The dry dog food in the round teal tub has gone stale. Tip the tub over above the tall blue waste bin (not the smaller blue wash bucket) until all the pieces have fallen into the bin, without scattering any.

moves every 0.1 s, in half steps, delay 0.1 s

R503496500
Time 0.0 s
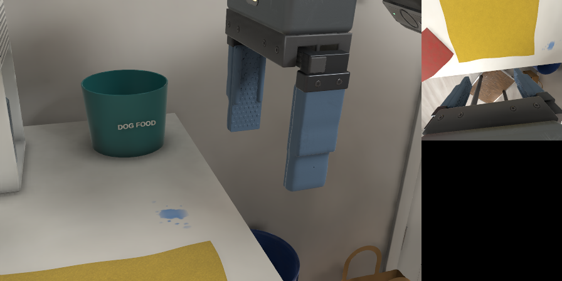C524 R510538337498600502465497594094e521489424

R497500511
R486504529
R474512552500502503500
R465516568500504503497
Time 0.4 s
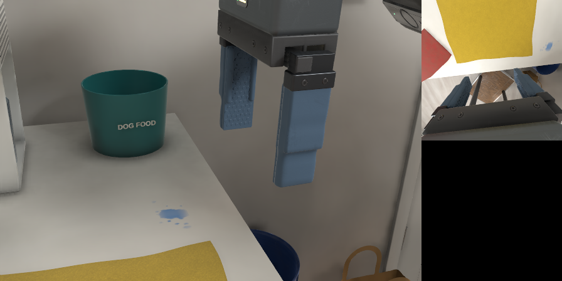C524 R507540342497600502466497594094e523490430

R459518582501508504500
R453520591501512507497
R452520595501514510500
R452520595502516511497
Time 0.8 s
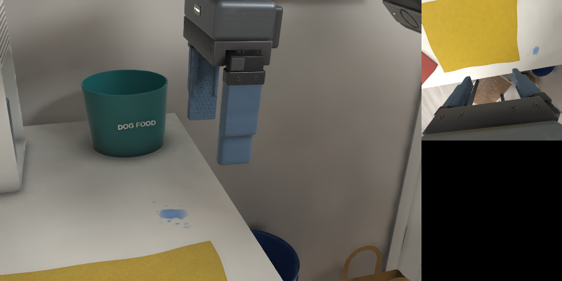C524 R497545361493600503474495596088e528493445

R452518595504520513500
R450516596502522514497e536514562
R452514598502522514500e538516561
R455514598502522514496
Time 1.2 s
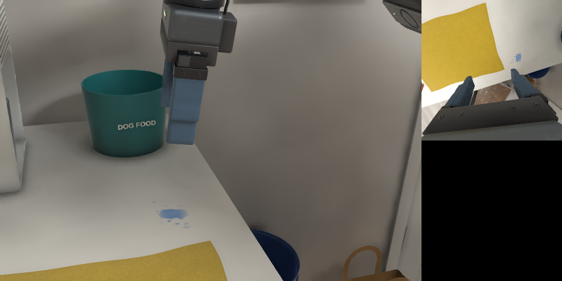C524 R486549381484599506489492599082e536496458

R455512598504524516500
R455512601504526516496
R455510601504524516500
R456508602504524516497
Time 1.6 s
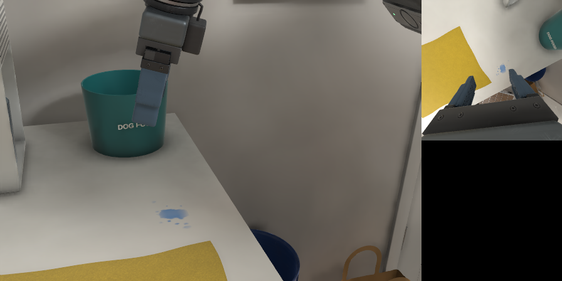C524 R476552403475596512508489599074e544498468

R457506601502524517500
R459504602504524516500
R460504604502522514500
R462502602501518513496
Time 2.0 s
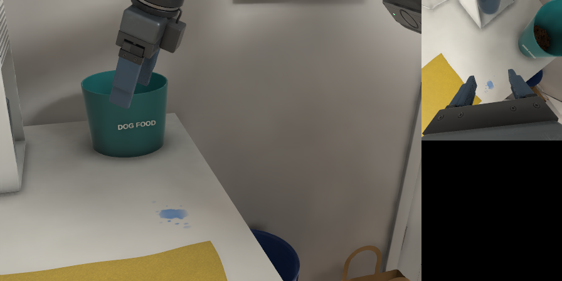C524 R467554425468593519526489596071e552500475

R464500602502516511500
R469498604504514510500
R472498601503512509500
R476500594500508506500
